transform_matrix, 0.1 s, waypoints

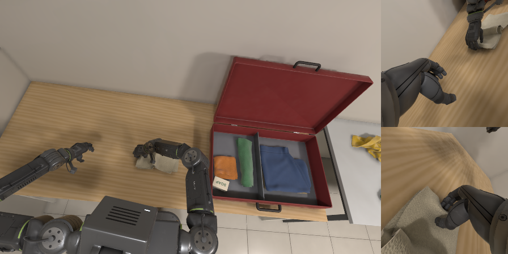R 476 95 795, 0 -3 -100, 0 100 -3, 27, tips 13 17 103, 18 56 105, 3 58 105, -10 56 102, -24 57 92. L 403 333 957, 0 0 -100, -91 42 0, 50, tips 12 -8 104, 17 -71 105, 3 -70 105, -11 -71 102, -23 -73 92. Base. Camera 112 -88 1965, 45 -8 -89, 7 -99 12
right matrix: -1.000 0.001 0.001 0.476 0.001 1.000 -0.031 0.095 -0.001 -0.031 -1.000 0.795; gripper: 0.027; thumb: 0.013 0.017 0.103; index: 0.018 0.056 0.105; middle: 0.003 0.058 0.105; ring: -0.010 0.056 0.102; little: -0.024 0.057 0.092
left matrix: -0.419 -0.908 0.002 0.403 -0.908 0.419 0.000 0.333 0.000 -0.002 -1.000 0.957; gripper: 0.050; thumb: 0.012 -0.008 0.104; index: 0.017 -0.071 0.105; middle: 0.003 -0.070 0.105; ring: -0.011 -0.071 0.102; little: -0.023 -0.073 0.092
base: 0.000 0.000 0.000

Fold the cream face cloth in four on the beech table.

right matrix: -1.000 0.001 0.000 0.477 0.001 1.000 -0.016 0.087 0.000 -0.016 -1.000 0.793; thumb: 0.013 0.012 0.104; index: 0.018 0.048 0.105; middle: 0.003 0.053 0.105; ring: -0.010 0.048 0.102; little: -0.024 0.050 0.092
left matrix: -0.410 -0.912 0.002 0.403 -0.912 0.410 0.000 0.333 -0.001 -0.002 -1.000 0.957; gripper: 0.049; thumb: 0.013 -0.008 0.104; middle: 0.003 -0.071 0.105; ring: -0.011 -0.070 0.102
